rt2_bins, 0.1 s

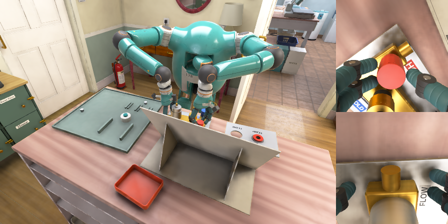R 477 -78 874, -1 16 -99, -100 8 2, 86, tips 0 -52 145, 12 51 146, -12 51 147. L 545 78 929, 0 0 -100, 73 -69 0, 33, tips 0 26 145, 12 -25 147, -12 -24 146. Base. Camera 1198 101 1460, -77 -21 -60, -27 96 1

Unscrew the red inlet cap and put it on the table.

0 128 128 128 128 128 128 84 128 128 128 128 128 128 128 128 128 128 128 128 128 128 128 189 128 128 128 128 128 128 128 128 128 128 128 128
